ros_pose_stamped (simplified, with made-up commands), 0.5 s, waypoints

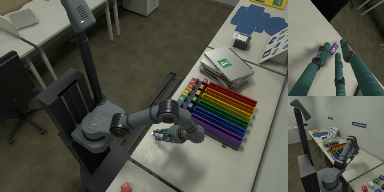R 348 210 46, -70 -3 -71, -71 -3 70, 34. Base. Camera 591 -326 1192, -33 51 -79, 84 54 0
pose: {position: {x: 0.3481, y: 0.2096, z: 0.0458}, orientation: {x: 0.668, y: -0.639, z: -0.262, w: 0.276}}
gripper: {position: 0.0342}
base: {forward: 0.0000, left: 0.0000, turn_left: 0.000}

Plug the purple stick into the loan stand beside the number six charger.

pose: {position: {x: 0.3407, y: 0.2180, z: 0.0218}, orientation: {x: 0.669, y: -0.638, z: -0.262, w: 0.277}}
base: {forward: 0.0000, left: 0.0002, turn_left: 0.000}
